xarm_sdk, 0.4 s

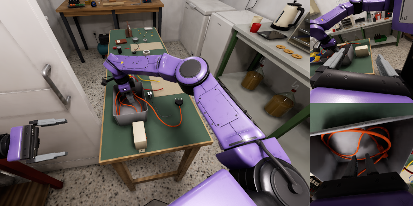R 620 -162 70, -9 -18 -98, 96 -27 -4, 26. L 447 127 190, -19 -97 -17, -89 24 -40, 94. Base. Camera 120 -37 591, 59 -31 -74, -47 -88 0
right.set_servo_cartesian([620.3, -162.5, 70.2, -177.7, 11.2, 74.9])
right.set_gripper_position(232)
left.set_servo_cartesian([447.2, 127.3, 190.3, -113.4, -64.4, -169.7])
left.set_gripper_position(850)
base.move(0.0, 0.0, 0.0)

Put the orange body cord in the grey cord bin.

right.set_servo_cartesian([620.0, -157.6, 189.5, -179.3, 11.0, 70.0])
left.set_servo_cartesian([446.8, 127.4, 190.5, -113.4, -64.4, -169.7])
